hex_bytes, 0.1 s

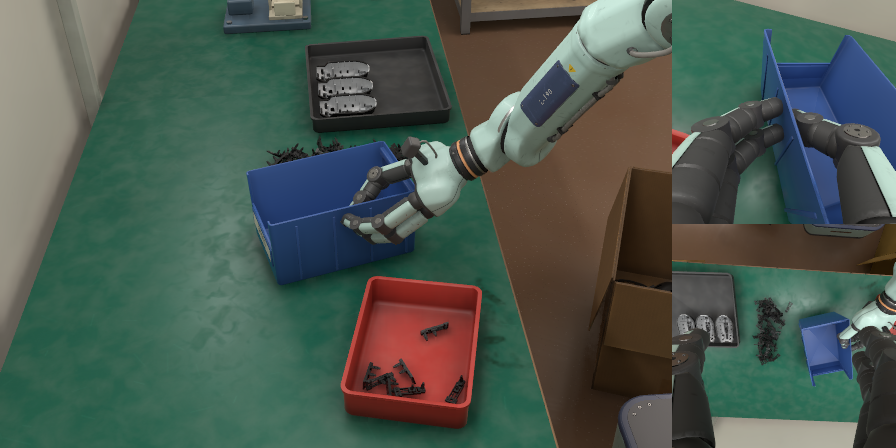R 114 473 1243, 0 100 0, 3 0 -100, 152, tips 0 -92 177, 15 90 178, -15 90 178. L -5 782 1008, -83 55 6, -10 -26 96, 0, tips 0 11 176, 15 -9 178, -15 -10 176. Camera 884, -3 62 79, 100 5 0

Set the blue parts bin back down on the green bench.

800800800800800800000800800800800800800800800800800800800800800800FFF8008748338007C08198007C0826
